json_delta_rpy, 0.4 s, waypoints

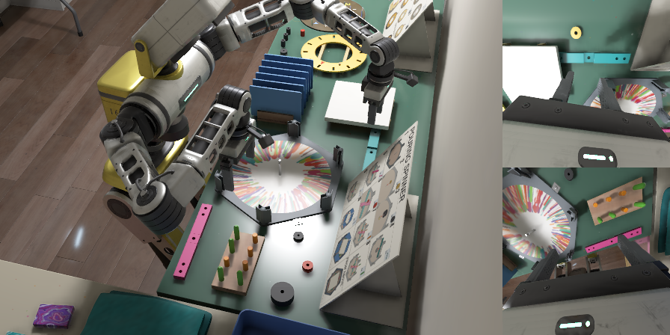R 311 -140 225, 0 0 -100, 0 -100 0, 110. L 539 267 145, -1 0 -100, -9 -100 0, 45. Base. Camera 789 -1035 1227, -32 64 -70, 91 40 -5

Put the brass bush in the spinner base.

{"right": {"position": {"x": 0.1, "y": 0.3, "z": 0.3}}, "left": {"position": {"x": 61.6, "y": 33.0, "z": -106.0}, "rotation": {"roll": 0.2, "pitch": -0.6, "yaw": -2.0}}, "base": {"forward": 0.0, "left": 0.1, "turn_left": 0.0}}
